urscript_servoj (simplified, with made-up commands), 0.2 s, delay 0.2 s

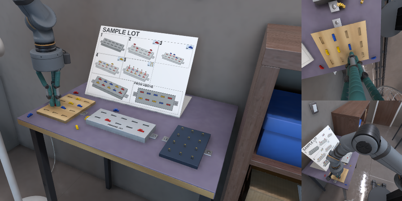R joints -20 20 52 94 -10 39 49, 615 51 27, 0 0 -100, -86 -51 0, 8. Torso joints 773. Base. Camera 88 -580 441, 81 37 -46, 43 -90 4
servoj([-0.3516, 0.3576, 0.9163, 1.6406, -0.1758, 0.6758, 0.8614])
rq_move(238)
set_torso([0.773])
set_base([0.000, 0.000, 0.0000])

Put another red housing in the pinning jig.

servoj([-0.3476, 0.3550, 0.8772, 1.6488, -0.1854, 0.7095, 0.8514])
rq_move(240)
set_base([0.000, 0.000, -0.0001])
